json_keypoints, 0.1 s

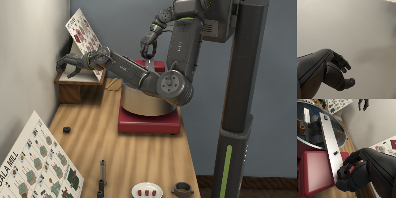R 382 -222 246, -1 0 -100, 39 92 0, 38, tips 13 14 104, 20 65 105, 5 65 105, -8 34 56, -18 33 50. L 501 310 304, 57 0 -82, -82 0 -57, 22, tips 12 -22 104, 18 -57 106, 3 -57 106, -11 -58 102, -23 -59 92. Base. Camera -277 1420 795, 34 -85 -40, -92 -39 5
{"right": {"points": [383.4, -222.3, 366.3, 370.8, -249.1, 246.4, 393.7, -195.3, 246.2], "thumb": [12.8, 13.8, 104.5], "index": [20.1, 64.7, 105.4], "middle": [4.9, 65.1, 105.3], "ring": [-8.3, 34.0, 55.6], "little": [-18.1, 33.1, 50.2]}, "left": {"points": [432.0, 309.3, 401.8, 483.6, 309.7, 291.4, 518.4, 309.6, 315.8], "thumb": [12.5, -21.8, 104.2], "index": [18.2, -56.6, 105.6], "middle": [2.8, -57.2, 105.6], "ring": [-10.7, -57.6, 102.5], "little": [-22.9, -59.1, 91.9]}, "base": [0.0, 0.0, 0.000]}

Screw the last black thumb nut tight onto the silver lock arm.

{"right": {"points": [383.3, -222.7, 366.2, 370.8, -249.5, 246.3, 393.9, -195.8, 246.1], "thumb": [12.9, 13.3, 104.7], "index": [19.9, 64.4, 106.0], "middle": [4.9, 65.3, 104.6], "ring": [-8.3, 34.0, 54.9], "little": [-17.6, 32.9, 49.5]}, "left": {"points": [432.0, 309.3, 401.7, 483.6, 309.7, 291.3, 518.3, 309.6, 315.6], "index": [18.1, -56.3, 105.5], "middle": [2.9, -56.9, 105.5], "little": [-23.5, -59.2, 91.9]}}
